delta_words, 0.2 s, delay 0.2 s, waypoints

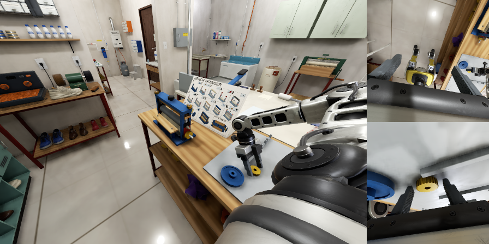R 310 468 323, 31 82 -48, 84 0 54, 64. L -245 -36 181, 0 100 0, 77 0 64, 110. Base. Head -40 34. Camera 495, 0 56 83, 100 0 0

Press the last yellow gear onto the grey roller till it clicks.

R up 3 tipaway 1 close 33 B501500500 E503500
